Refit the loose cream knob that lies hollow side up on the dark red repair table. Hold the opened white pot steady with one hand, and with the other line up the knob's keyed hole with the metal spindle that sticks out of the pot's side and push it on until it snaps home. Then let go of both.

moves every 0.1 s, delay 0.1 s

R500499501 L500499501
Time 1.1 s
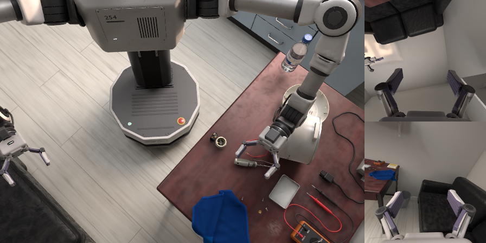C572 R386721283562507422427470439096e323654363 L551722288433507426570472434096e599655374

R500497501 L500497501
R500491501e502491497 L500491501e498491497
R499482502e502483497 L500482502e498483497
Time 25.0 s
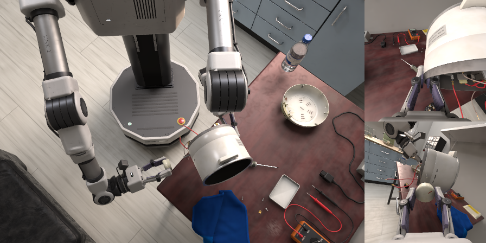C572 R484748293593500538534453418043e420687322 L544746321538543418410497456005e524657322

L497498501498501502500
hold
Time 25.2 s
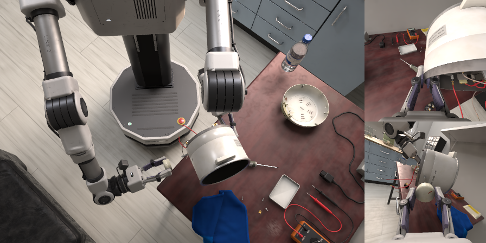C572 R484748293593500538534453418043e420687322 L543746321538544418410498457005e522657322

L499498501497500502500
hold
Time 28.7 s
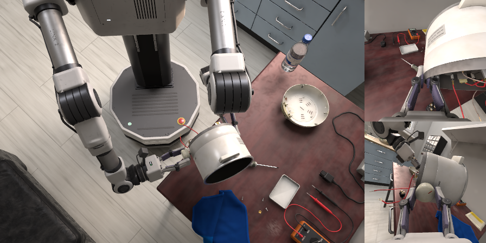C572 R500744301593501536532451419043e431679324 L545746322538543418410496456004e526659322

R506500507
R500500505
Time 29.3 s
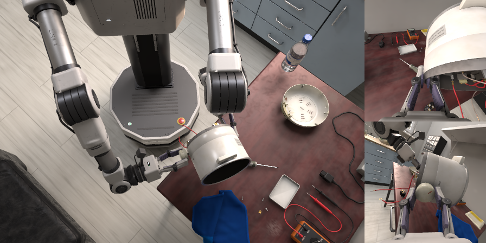C572 R498744301593501536532451419043e430679323 L543746321537542417410496457005e524658322

hold
hold
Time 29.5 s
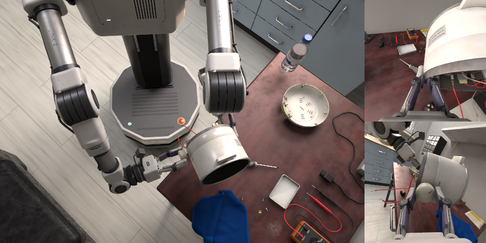C572 R498744301593501536532451419043e430678323 L543746321537542417410496457005e523658322

hold
R498498502499499500520
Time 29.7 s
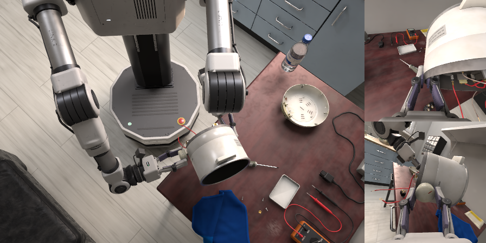C572 R498744301593501536532451419043e430679323 L543746321537542417410496457005e522658322

hold
hold
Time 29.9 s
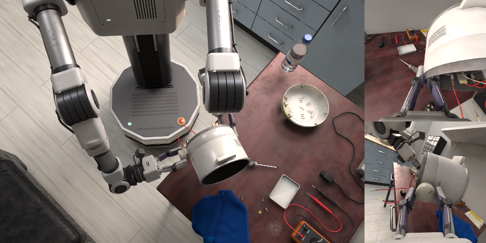C572 R498744301593501536532451419055e430679323 L543746321537542417410496457005e523658322

hold
R496499500
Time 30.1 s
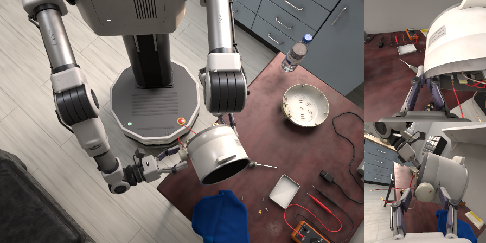C572 R498744301593501537532451419063e430678323 L543746321537543417410495457005e523658322

R492499499
R484499496 L500497501498499502500
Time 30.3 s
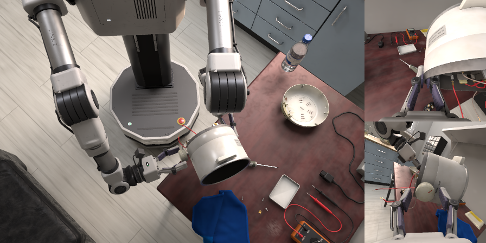C572 R497744300593501537532451419063e429679323 L543746321537543417410495457005e523658322

R476498493 L502496501497498502500
R470498490 L508495502496495504500
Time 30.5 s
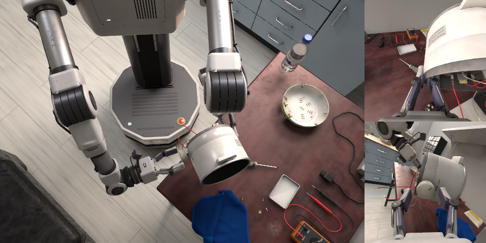C572 R494744299593501537533451419063e428679322 L543746321537543418410495457005e523658322

R468498489 L514494503496492505500
R472499491 L522493505496489506500
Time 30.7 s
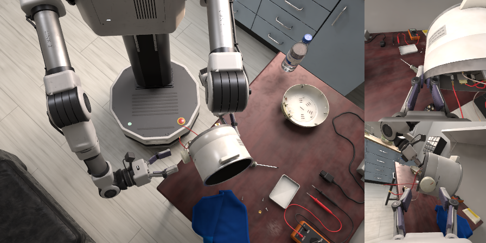C572 R488744297593501537532451419063e424679321 L545746321539542418412493454005e524658322

R479499494 L530492507495486507500
R487499497 L537493511495483507500
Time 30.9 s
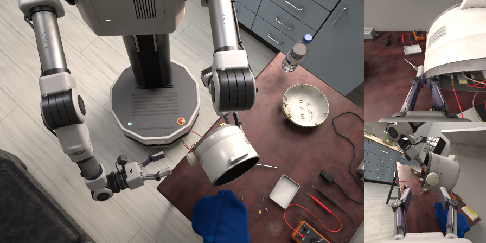C572 R483744295593501537532451419063e421679320 L550745321544543421416490447005e528656323

L542495515496480506500
L545498519497479504500
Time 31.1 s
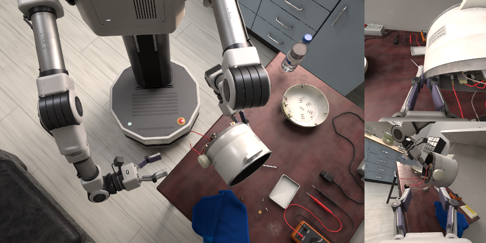C572 R481744294593501537532451419063e419680320 L557744323551543426423486438005e536654324

L547501522499479502500
L548504526500479500500
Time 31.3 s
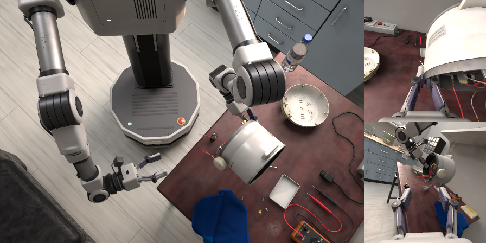C572 R481744294593501537533451419063e419680320 L566744327560544434432484428005e543653325

L547506529502479498500
L545508530503480497500
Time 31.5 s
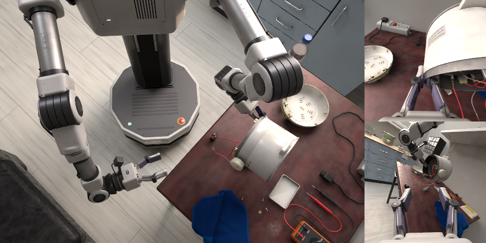C572 R481744294593501537533451419063e419680320 L576746331569546444443486419005e553652328

L543510529503480497500
L540512528503482496500
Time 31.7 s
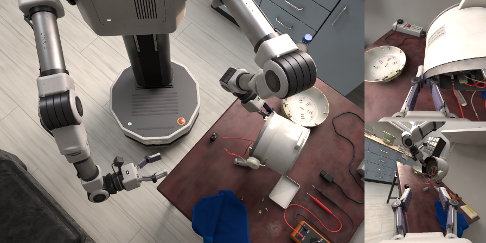C572 R481744294593501537533451419063e419680320 L584748337576546455454491412004e561653331

L534515525502484496500
L525518520501489497500
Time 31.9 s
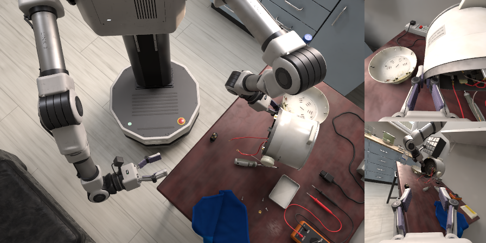C572 R481744294593501537533451419063e419680320 L592751342582546467465495407004e567654334

L517520514500492498500
L510520509499495498500
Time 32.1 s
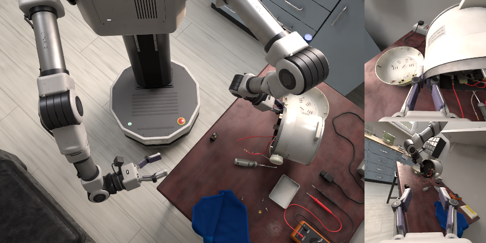C572 R481744294593501537533451419063e419680320 L597755345585545474472498404004e570657336

L504518504
L499515502
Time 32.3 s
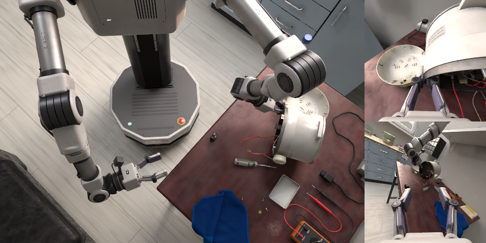C572 R481744294593501537533451419063e418680320 L599759347587545477475499403004e571661336

L498511501
L498507501
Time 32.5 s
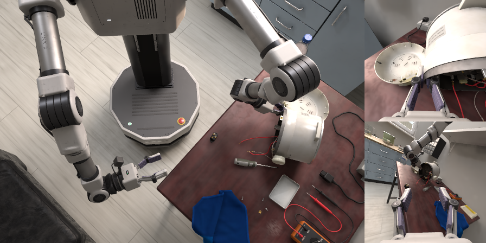C572 R481744294593501537533451419063e418680320 L599763347587544477475499403004e569665335

L498503501
hold
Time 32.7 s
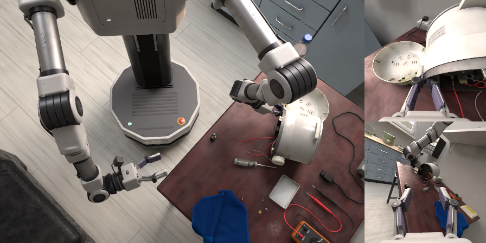C572 R481744294593501537533451419063e418680320 L599764347587544476475498403004e568667334

hold
hold
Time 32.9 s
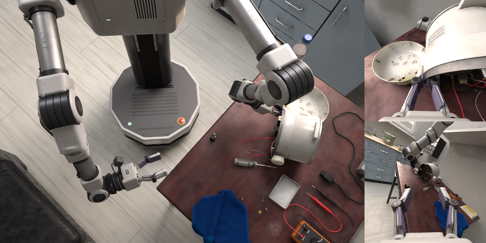C572 R481744294593501537533451419063e418680320 L599764347587543476474498403004e567669334

L500500500501500500528
hold
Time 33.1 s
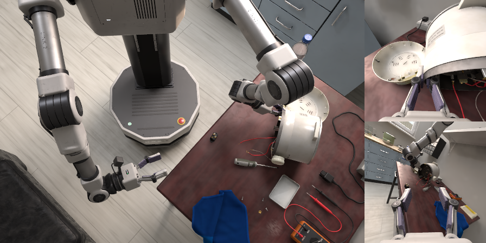C572 R481744294593501537533451419063e419680320 L599764347587543476475498403004e567669334

L499500501
hold
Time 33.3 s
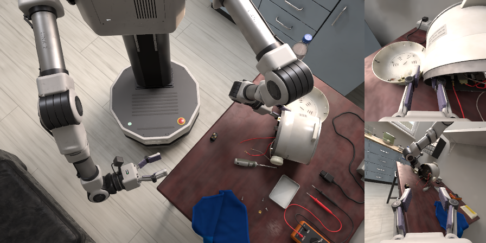C572 R481744294593501537533451419063e419680320 L599765347587543477475499403034e567669334

hold
hold
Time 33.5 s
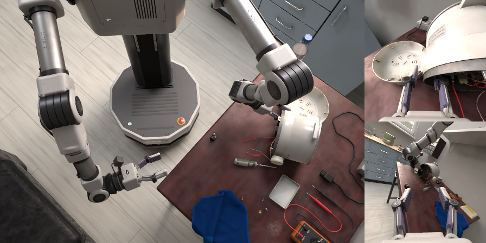C572 R481744294593501537533451419063e419680320 L599765347587543477475499403034e567669334

L497498501
L494497502
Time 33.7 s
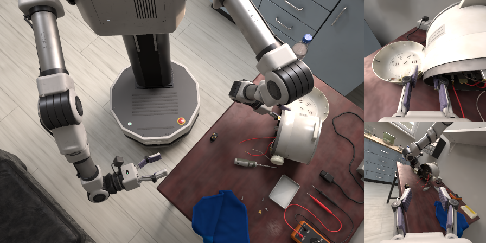C572 R481744294593501537533451419063e419680320 L599765347587543477475499403034e567669334

L487494504
L480492507
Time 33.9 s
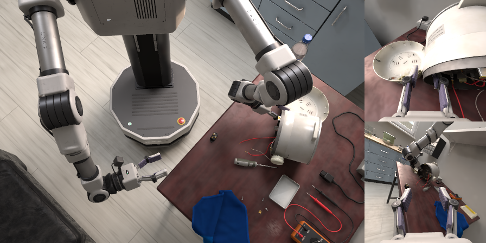C572 R481744294593501537533451419063e419680320 L597764347587543477475499403034e565669333

L473488509500499500526
L467484511
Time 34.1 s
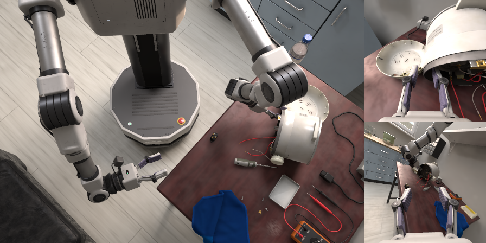C572 R481744294593501537533451419063e419680320 L594763348587543476474499403034e563668332

L466480511
L469478511
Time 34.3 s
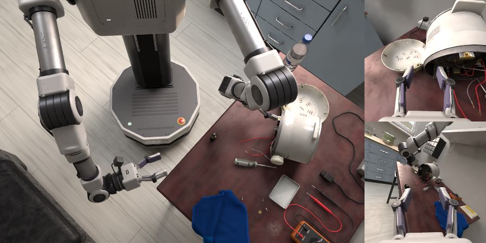C572 R481744294593501537533451419063e419680320 L588760350587544477475499403061e556668329

L477480509500500499500
L485483506
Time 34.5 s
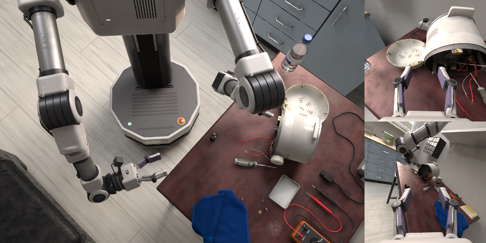C572 R481744294593501537533451419063e419680320 L582756352587544477475499403060e548666326

L492488504
hold
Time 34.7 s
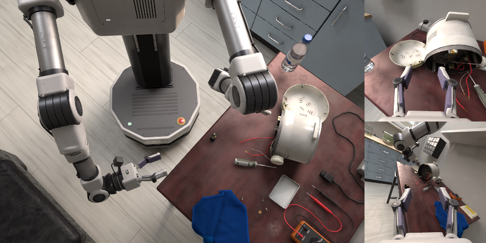C572 R481744294593501537533451419063e419680320 L580753353587543477475499403060e543664325

hold
hold
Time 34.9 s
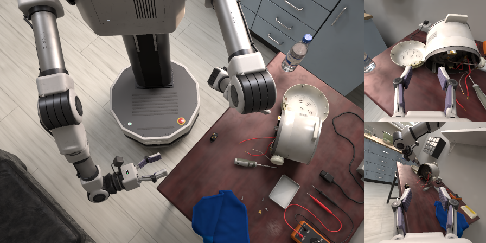C572 R481744294593501537533451419063e419680320 L579752353587543477475499403060e541663324

L499499501
hold
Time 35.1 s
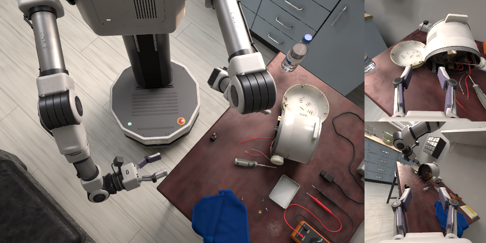C572 R481744294593501537533451419063e419680320 L579752353587543477475499403060e541663324

hold
hold
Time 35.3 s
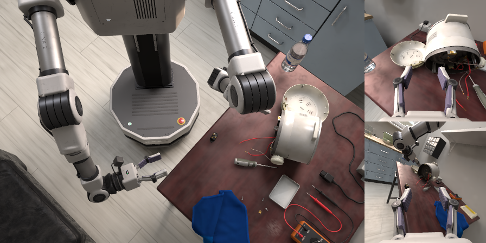C572 R481744294593501537533451419063e419680320 L579752353587543477475499403060e541663324

hold
hold
